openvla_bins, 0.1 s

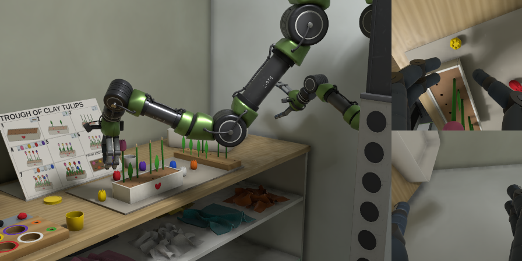R 353 -133 2253, -60 -7 80, -8 -99 -14, 126, tips 0 -75 146, 12 74 147, -12 74 147. L -276 99 1631, -8 98 20, -42 -21 88, 43, tips 0 30 145, 12 -29 146, -12 -30 146. Base. Camera 611, 0 -97 -23

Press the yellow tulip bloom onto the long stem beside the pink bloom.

128 128 128 128 128 128 255 128 128 128 128 128 128 128 128 128 123 139 128 131 119 120 87 128 128 128 128 128 128 128 128 128 128 128 128
